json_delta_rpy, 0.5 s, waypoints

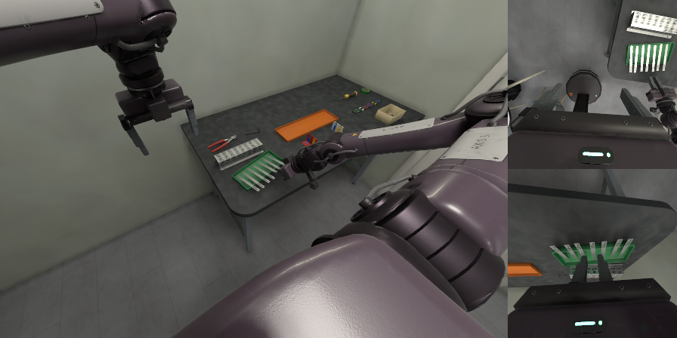R 450 -419 97, 56 8 -82, -14 99 1, 18. L 506 -84 398, 0 0 -100, 0 -100 0, 110. Camera 119 -50 680, 53 -38 -76, -58 -81 0

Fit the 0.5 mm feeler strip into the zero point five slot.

{"right": {"position": {"x": 0.0, "y": -0.1, "z": -6.5}, "rotation": {"roll": -0.3, "pitch": -0.5, "yaw": 0.1}}, "left": {"position": {"x": -0.6, "y": 1.3, "z": 0.4}, "rotation": {"roll": -0.1, "pitch": -0.1, "yaw": 0.0}}}
